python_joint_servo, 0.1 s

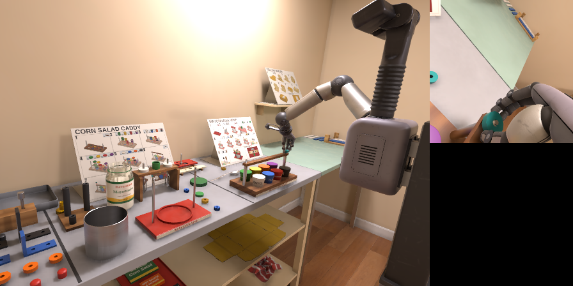R joints 136 23 14 94 -73 -69 130, 512 -294 1003, 0 0 -100, -1 -100 0, 22, tips 12 20 105, 20 54 105, 5 55 104, -8 36 47. Torso joints 811. Base. Camera -135 873 1317, 70 -68 -23, -68 -73 6
arm.servo_j([2.373, 0.395, 0.244, 1.642, -1.267, -1.197, 2.272])
arm.gripper.move(0.022)
arm.move_thumb(0.012, 0.020, 0.105)
arm.move_index(0.020, 0.054, 0.105)
arm.move_middle(0.005, 0.055, 0.104)
arm.move_ring(-0.008, 0.036, 0.047)
torso.move(0.811)
base.move(0.000, 0.000, 0.000)

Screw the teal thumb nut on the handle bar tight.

arm.servo_j([2.293, 0.356, 0.260, 1.481, -1.089, -1.349, 2.396])
arm.gripper.move(0.007)
arm.move_thumb(0.015, 0.038, 0.100)
arm.move_index(0.019, 0.047, 0.103)
arm.move_middle(0.005, 0.052, 0.103)
arm.move_ring(-0.008, 0.035, 0.047)
